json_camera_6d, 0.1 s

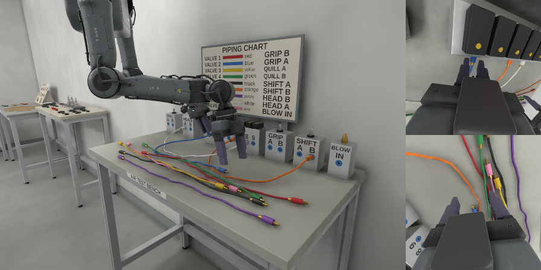R 95 72 754, 17 98 7, -81 18 -56, 70. L 19 -24 1107, 41 89 19, 65 -14 -75, 21. Base. Camera 344, -3 -96 -26
{"right": {"position": [0.095, 0.072, 0.754], "rotation": [0.565, -0.040, -0.824, -0.807, 0.180, -0.562], "gripper": 0.070}, "left": {"position": [0.019, -0.024, 1.107], "rotation": [0.638, -0.428, 0.640, 0.651, -0.144, -0.745], "gripper": 0.021}, "base": [0.000, 0.000, 0.000]}

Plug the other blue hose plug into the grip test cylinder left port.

{"right": {"position": [0.073, 0.067, 0.778], "rotation": [0.598, -0.047, -0.800, -0.781, 0.188, -0.596], "gripper": 0.070}, "left": {"position": [-0.005, -0.045, 1.082], "rotation": [0.638, -0.428, 0.640, 0.651, -0.143, -0.745], "gripper": 0.027}, "base": [0.000, 0.000, 0.000]}
